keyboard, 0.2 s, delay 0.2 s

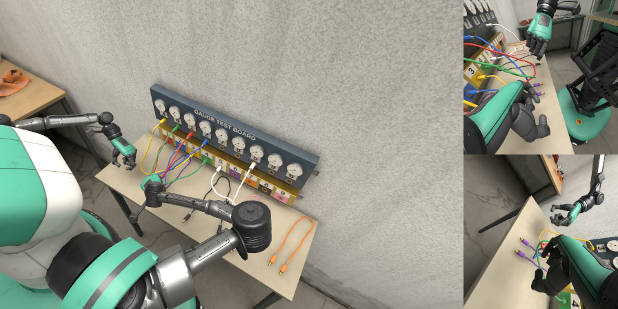R -221 840 473, 26 92 30, -77 1 64, 15, tips 17 26 107, 17 68 108, 6 44 74, -10 40 66, -21 39 59. L -397 857 588, -15 89 -44, -95 -1 32, 15, tips 17 -25 107, 17 -68 108, 6 -43 74, -10 -40 66, -21 -39 59. Base. Camera 967, 7 77 63, 100 -8 0

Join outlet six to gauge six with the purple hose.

R> a4 f26 w7 q4 x1
